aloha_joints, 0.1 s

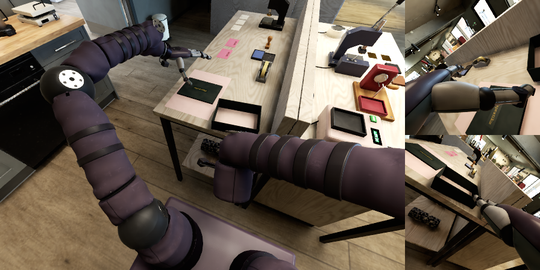R joints -53 9 5 135 111 -57 -70, 330 24 944, 13 -2 -99, 98 -15 13, 31, tips 61 119 82, 27 159 110, 4 171 116, -18 161 111, -41 136 96. L joints 53 33 55 77 -5 42 -57, 693 383 1001, 25 -16 -95, -75 59 -30, 114, tips 110 -8 101, 27 -159 110, 4 -160 126, -16 -146 124, -35 -127 106. Torso joints 452. Camera 40 31 1488, 55 24 -80, 40 -92 0
[0.928, 0.576, 0.955, 1.347, -0.087, 0.741, -0.988, 1.00, 0.110, -0.008, 0.101, 0.027, -0.159, 0.110, 0.004, -0.160, 0.126, -0.016, -0.146, 0.124, -0.035, -0.127, 0.106, -0.930, 0.165, 0.086, 2.351, 1.942, -0.995, -1.221, 0.27, 0.061, 0.119, 0.082, 0.027, 0.159, 0.110, 0.004, 0.171, 0.116, -0.018, 0.161, 0.111, -0.041, 0.136, 0.096, 0.452]

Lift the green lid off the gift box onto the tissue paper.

done
